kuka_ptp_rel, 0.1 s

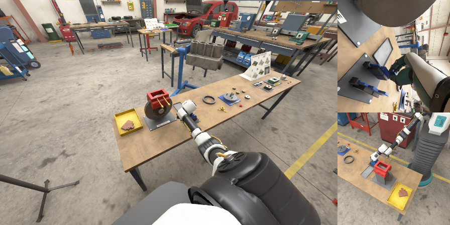R joints 21 29 63 -6 -45 -3, 519 -590 93, -5 -57 -82, 99 -12 3, 0, tips 15 39 124, 23 54 125, 6 54 125, -10 40 59, -21 39 54. Torso joints 403. Base. Head -35 44. Camera 64 -54 748, 57 -41 -71, -58 -81 0

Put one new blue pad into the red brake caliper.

PTP_REL {A1 -0.06, A2 0.59, A3 1.84, A4 0.87, A5 -1.76, A6 -0.48}
GRIP(0.5)
SET_ring({ring_x 0.1, ring_y 0.4, ring_z -1.2})
